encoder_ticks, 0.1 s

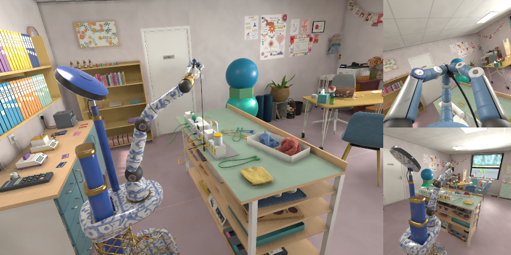R joints 25 13 6 48 -84 -54 -108, 588 18 1557, 71 60 38, 63 -28 -73, 8, tips 0 -9 144, 12 5 145, -13 5 146. Torso joints 393. Base. Camera -101 -1176 1660, 42 83 -36, 87 -48 -8
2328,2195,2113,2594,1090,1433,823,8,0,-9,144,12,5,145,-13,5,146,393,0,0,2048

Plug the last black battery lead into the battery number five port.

2329,2194,2113,2594,1091,1433,823,0,0,-8,143,5,3,142,-4,4,143,393,0,44,2026
